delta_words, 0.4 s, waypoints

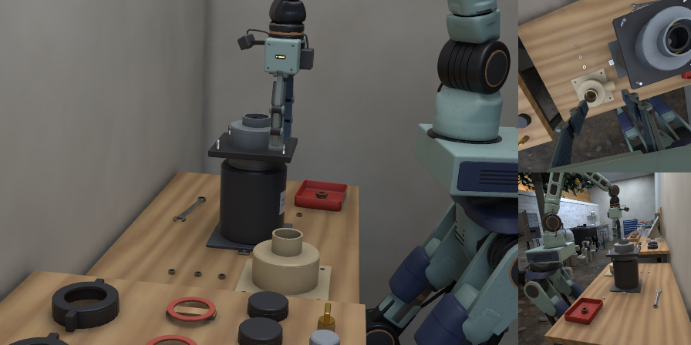R 54 295 1253, 0 100 1, 21 -1 98, 76. Camera 571, 1 28 96, 100 -4 0

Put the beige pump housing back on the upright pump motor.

R right 19 down 111 near 70 ccw 4
